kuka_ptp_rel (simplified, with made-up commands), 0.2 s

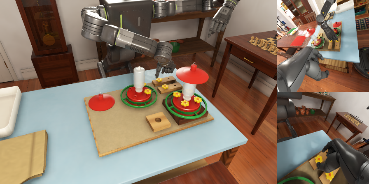R joints 106 14 -113 78 -34 67 113, 419 24 877, -23 -12 -97, -44 90 0, 25, tips 15 19 124, 15 75 125, 6 43 75, -10 40 66, -21 39 59. L joints 107 75 -78 97 124 -85 -27, 418 326 1052, -15 -9 -98, -51 86 0, 26, tips 15 -18 124, 15 -76 126, 6 -44 74, -10 -40 66, -21 -39 59. Torso joints 226. Base. Camera 1129 -451 1405, -71 35 -61, 43 90 1

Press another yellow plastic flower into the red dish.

R: PTP_REL {A1 -0.80, A2 -0.02, A3 -0.32, A4 -0.19, A5 -0.39, A6 -0.47, A7 -0.49}
R: GRIP(25.2)
L: GRIP(26.9)
